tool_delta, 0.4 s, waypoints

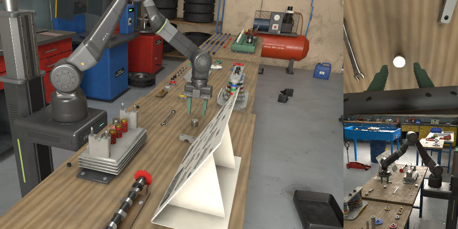R 133 515 1235, 0 100 0, 96 0 -29, 52. Base. Camera 1400, 2 40 92, 100 -5 0

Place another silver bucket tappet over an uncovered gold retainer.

R501496545 B500500500
